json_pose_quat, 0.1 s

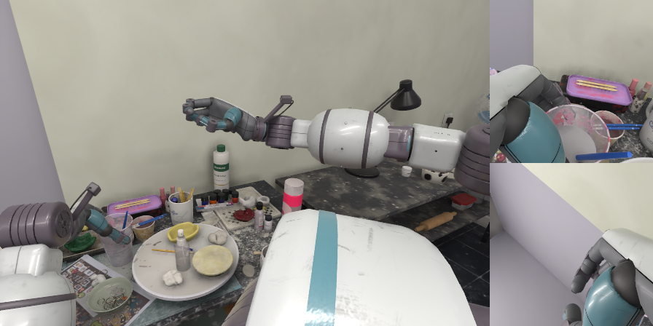R 496 506 406, -93 35 4, 35 90 27, 7, tips 24 38 133, 26 78 136, 9 54 93. L 415 709 104, 58 -26 -77, -41 -91 0, 72, tips 22 -8 153, 30 -101 155, 6 -100 155. Camera -33 212 551, 88 28 -39, 31 -95 2
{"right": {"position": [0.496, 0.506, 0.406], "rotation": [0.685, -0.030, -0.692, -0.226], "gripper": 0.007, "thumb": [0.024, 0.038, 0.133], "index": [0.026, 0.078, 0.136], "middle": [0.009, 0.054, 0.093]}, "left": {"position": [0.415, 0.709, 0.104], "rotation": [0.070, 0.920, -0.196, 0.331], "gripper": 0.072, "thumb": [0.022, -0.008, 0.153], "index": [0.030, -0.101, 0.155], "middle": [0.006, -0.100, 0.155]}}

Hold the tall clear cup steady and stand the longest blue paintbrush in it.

{"right": {"thumb": [0.024, 0.039, 0.133], "index": [0.027, 0.077, 0.136], "middle": [0.009, 0.054, 0.092]}, "left": {"position": [0.414, 0.709, 0.103], "rotation": [0.071, 0.920, -0.196, 0.331], "gripper": 0.057, "thumb": [0.022, -0.016, 0.154], "index": [0.030, -0.097, 0.155], "middle": [0.006, -0.098, 0.154]}}
